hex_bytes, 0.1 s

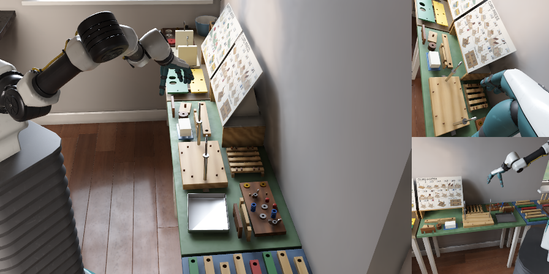R -92 747 1384, 0 100 0, 56 0 83, 96, tips 15 -12 123, 21 106 124, 4 106 125, -13 107 122, -28 104 102. Base. Camera 1195, 2 57 82, 100 -3 0

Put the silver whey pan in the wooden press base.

7D980E7F37F67FC80F000800800800800800800800800800800800800800800800800800800
